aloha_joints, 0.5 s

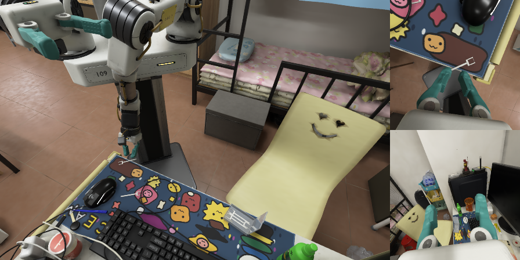R joints 17 -7 8 143 -63 -62 -143, 444 -86 555, 73 68 -7, 68 -73 4, 72. L joints -40 80 19 113 -150 41 -27, 227 -107 38, 31 -25 -92, -63 -78 0, 14. Torso joints 787. Camera 746 -33 655, -65 25 -72, 34 94 2
[-0.706, 1.395, 0.338, 1.968, -2.612, 0.723, -0.471, 0.20, 0.291, -0.128, 0.140, 2.493, -1.091, -1.074, -2.501, 1.00, 0.787]

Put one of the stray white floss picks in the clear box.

[-0.415, 1.459, 0.432, 2.008, -2.870, 0.634, -1.029, 0.20, 0.291, -0.133, 0.139, 2.492, -1.095, -1.072, -2.495, 1.00, 0.785]
